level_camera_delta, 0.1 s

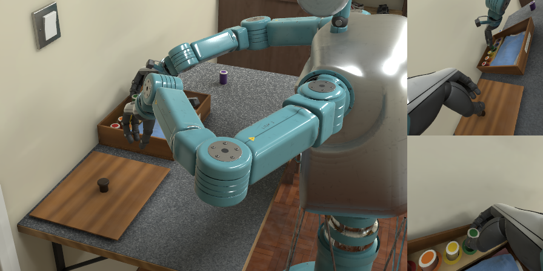R -196 766 1449, -48 86 -17, -40 -4 92, 21, tips 15 29 125, 21 65 125, 3 66 126. L -149 692 1088, -10 99 4, 61 9 -79, 18, tips 15 -31 124, 21 -64 125, 4 -64 125. Base. Camera 845, 1 53 85, 100 -1 0

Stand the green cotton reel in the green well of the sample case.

R501502500500500500485t500510498i500495499m500496498 L500500500500500500501t500501500i500500500 B500500500
